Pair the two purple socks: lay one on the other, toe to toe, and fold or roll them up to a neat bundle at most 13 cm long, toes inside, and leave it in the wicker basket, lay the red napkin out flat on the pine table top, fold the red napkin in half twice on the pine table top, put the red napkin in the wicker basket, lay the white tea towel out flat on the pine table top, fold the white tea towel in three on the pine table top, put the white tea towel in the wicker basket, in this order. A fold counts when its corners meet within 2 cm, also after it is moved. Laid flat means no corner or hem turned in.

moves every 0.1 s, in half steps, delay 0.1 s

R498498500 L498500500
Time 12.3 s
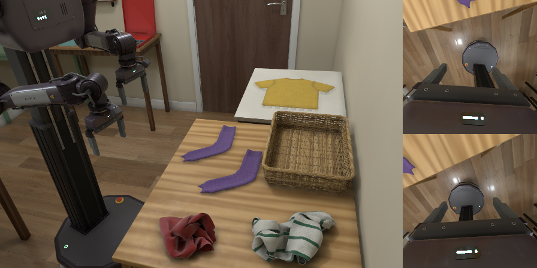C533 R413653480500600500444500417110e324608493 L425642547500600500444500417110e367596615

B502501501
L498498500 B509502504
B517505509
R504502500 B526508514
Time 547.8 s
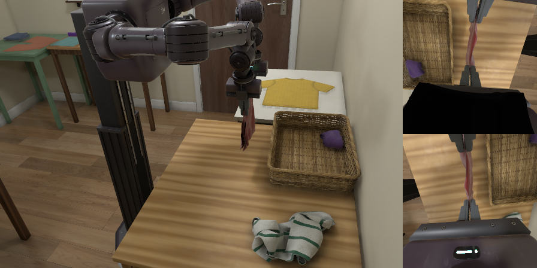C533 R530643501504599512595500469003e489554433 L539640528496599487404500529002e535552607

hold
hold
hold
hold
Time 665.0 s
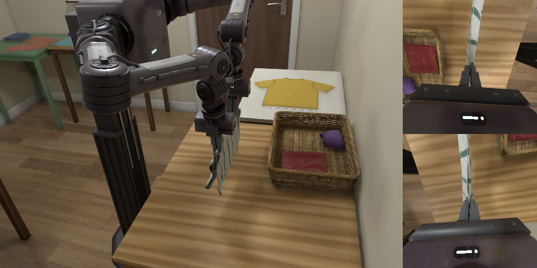C533 R504647456503600509595500469003e449564399 L521647507497599490405500531003e536558580

B500512500
hold
hold
hold
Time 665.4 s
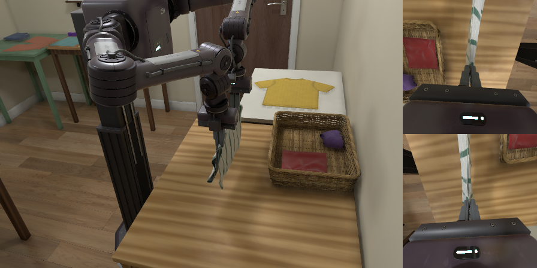C533 R505647460503600509595500469003e450564406 L522647511497599490405500531003e538558587

hold
hold
hold
hold
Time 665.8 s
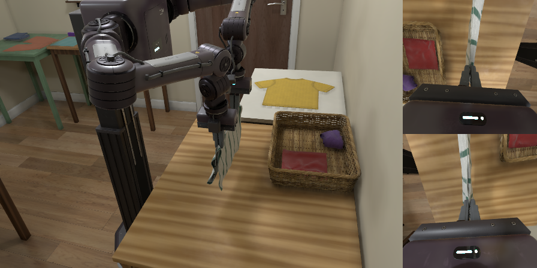C533 R505647460503600510595500469003e451564405 L522647511497599490405500530003e538558587

hold
hold
hold
hold
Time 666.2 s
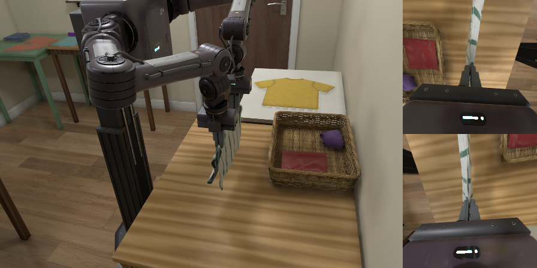C533 R505647460503599510595500469003e451564405 L522647511497599490405500531003e538558587

R521494524500500498500 L521494524500500498500
R545488545e567466527 L543488546
R561484560498498496500e587442541 L559484562498498496500
R571482565497498494500e586450549 L568484569497498494500
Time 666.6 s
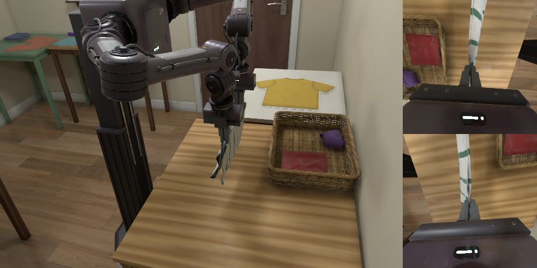C533 R512646466504599510595499470003e458561408 L528646516498599490405501530003e538557592

R571482567497498494500e580474552 L570482569499500494500
R571482563497500494500e576488556 L571482565501498494500
R574488556499500492500e568494557 L574484556499498492500
R582492550499498488500 L578490550499498490500
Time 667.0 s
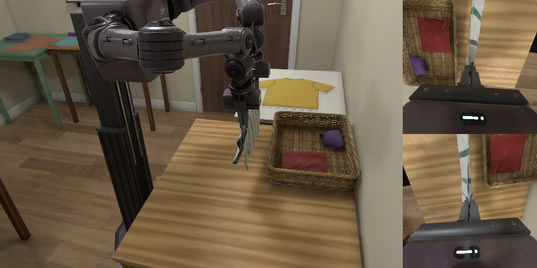C533 R529642480508599508595495471003e475553419 L544642531502599489404505529003e534554608

R587496541499498486500 L583494543499498486500
R590498535497498486500 L587496539498498484500
R592500530496498484500 L588496533498498484500
R591504526498498482500 L588498529498498484500
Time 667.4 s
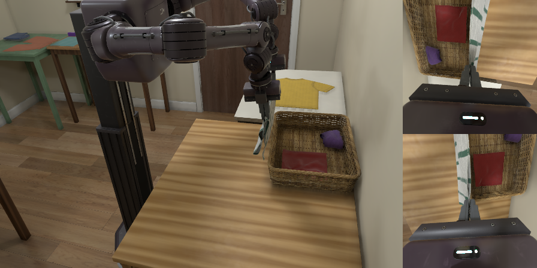C533 R549642489517598506595485473003e487553431 L563641540512598487405515528003e531554616

R588512513498500482500 L584504515498498482500e505502489
R584518497498500482500 L582510499500500482500e512504477
R581524483500500480500 L581514483500500480500e518508462
R580528473500500480500 L580518475500500480500
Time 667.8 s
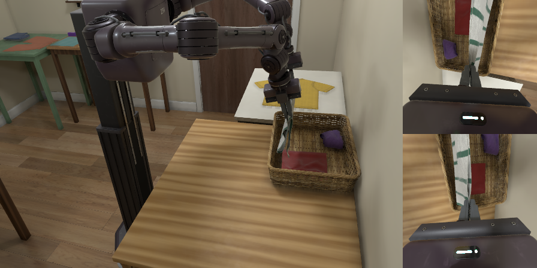C533 R569645492529596505593473474003e494556441 L583643543524596486407527527003e531555615

R579530469500502480500 L577518472500500480500
R577528472500502480500 L576520474500502480500
R570528474500502480500 L570518476498502480500
R564526475500502482500 L562516477498500482500
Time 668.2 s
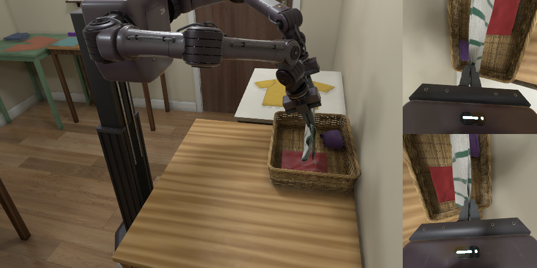C533 R587651487542591505588461473003e497562445 L601648538537592486412539528003e535558607

R554524478498500484500 L554514478500500484500
R548520479499500486500 L548512479501502486500e513514452
R544518479501502488500 L542510481499502488500
R538518482501502490500 L539508484499500490500
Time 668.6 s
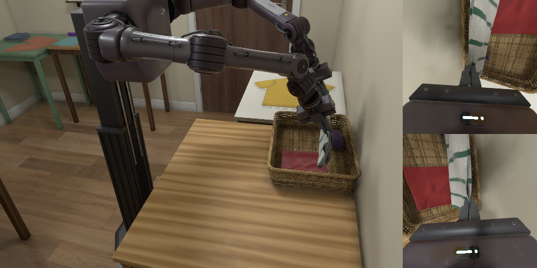C533 R599656483552585505583451473003e499568450 L613652534546587485417549528003e537561599

R531514487 L531508487499500494500
R523508490500500496500 L523506490500500496500
R513504493 L515502494
R504500496 L508500497
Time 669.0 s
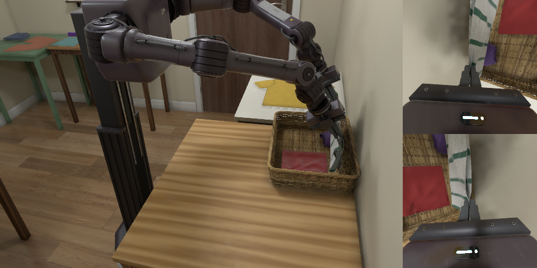C533 R607660480555583505581448472003e500573456 L621654531550585485419552528003e538564593

R498498496
R496498496
hold
hold
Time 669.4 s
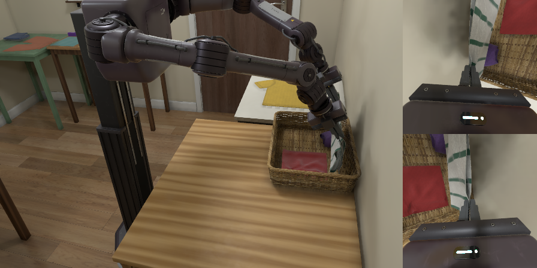C533 R608660480555583505581448472003e501574458 L621654531550585485419552528003e538565592

hold
hold
R492498497 L496496498
R489496495 L494494497
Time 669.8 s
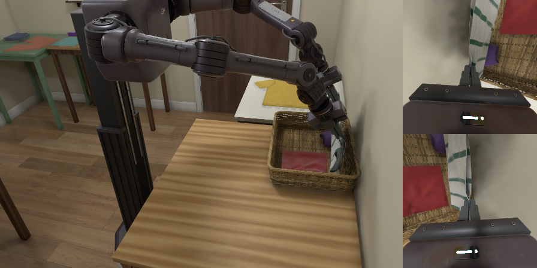C533 R608660480555583505581448472003e501574458 L622654531550585485419552528003e538565592

R491496495
L494496501
R494498499
hold
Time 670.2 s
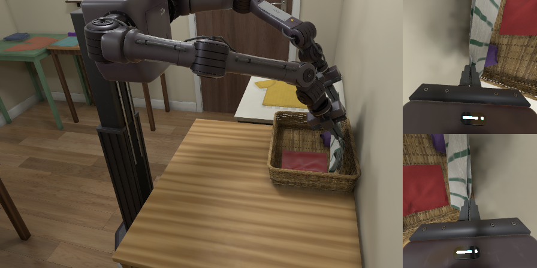C533 R607660479555583505581448472003e500574456 L621654530550585485419552528003e538565592

hold
hold
hold
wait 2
R498510496 L498510500500498500500
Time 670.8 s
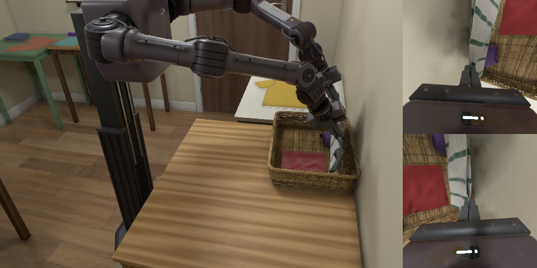C533 R607660480555583505581448472003e500574456 L621654530550585485419552528003e538565592

R500522496498498500500 L498522500
R500528496498496500500 L496530500500496498500
R498528496 L496530500500494498500
R490524499500498498500 L488526503
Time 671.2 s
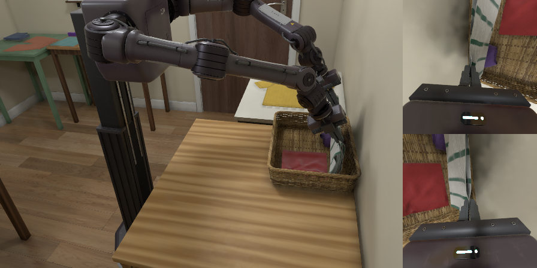C533 R608664479555584505581448474003e501577460 L621658530550585485419552526003e538567591

R482518500498498498500 L483518506
R472512503 L475514507
R468508505 L471512509498500500500
R469506507 L471510511
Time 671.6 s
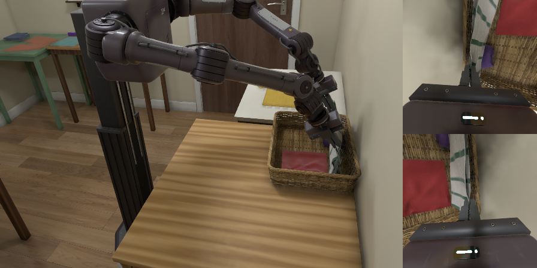C533 R605669480555583505582448475003e500579458 L618664531550585486418552525003e538570592

R469508507e499496490 L471508511e501498512
R467510508498502502500e499496494 L471510509500500502500
R467508508498502504500 L471512511500500504500
R469510507499500506500 L469514511500500504500
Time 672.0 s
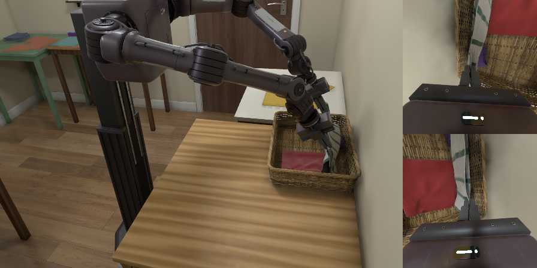C533 R599671482555584505582448475003e498577453 L612666533550586485418552524003e537569597

R471510507499500506500 L473512511500500504500
R474508505499500506500 L479510508501500506500
R484506502 L486506503
R492502499 L492502501
